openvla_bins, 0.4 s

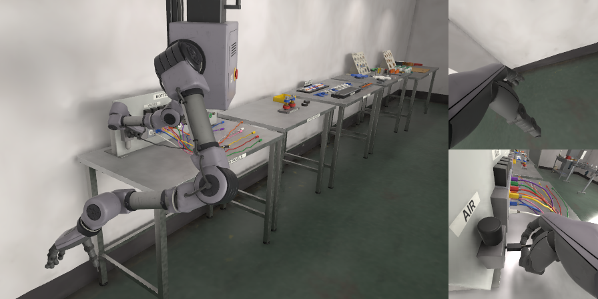R -476 -64 1943, -28 72 63, 86 -11 50, 0, tips 13 39 107, 21 54 111, 5 46 62, -12 43 56, -28 40 51. L -431 326 1079, -2 93 36, 99 7 -12, 96, tips 15 12 123, 26 -105 124, 5 -106 125, -16 -106 122, -40 -102 103. Base. Camera 764, 2 -93 -36

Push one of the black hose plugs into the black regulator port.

120 124 131 128 128 128 0 128 128 128 128 128 128 128 128 128 128 128 128 128 128 128 128 128 128 128 128 128 255 128 128 128 128 128 128 128 128 128 128 128 128 128 128 128 128 128 128
